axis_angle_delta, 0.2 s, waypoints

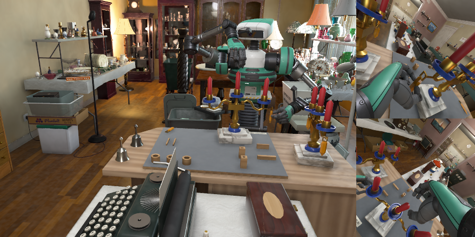R 530 -83 420, 5 3 -100, 90 42 6, 40, tips 15 20 124, 24 74 125, 6 74 125, -10 40 66, -21 39 60. L 502 97 153, 14 -94 -31, -99 -15 -1, 8, tips 18 -30 107, 18 -62 108, 6 -44 68, -10 -41 61, -22 -40 55. Base. Camera 1972 -55 609, -92 -22 -32, -23 97 0

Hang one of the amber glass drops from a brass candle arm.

right position: 0.0 0.0 0.0; gripper: 4.0; thumb: 0.0 0.0 0.0; index: 0.0 0.0 0.0; middle: 0.0 0.0 0.0; ring: 0.0 0.0 0.0; little: 0.1 0.1 -0.1
left position: 0.1 -0.8 -0.1; rotation: 0.88 0.48 0.00 0.4; gripper: 0.4; thumb: 0.0 -0.2 -0.1; index: 0.1 0.4 -0.2; middle: 0.0 0.0 -0.1; ring: 0.0 0.0 -0.1; little: 0.1 0.0 0.0
base: 0.0 0.0 0.0
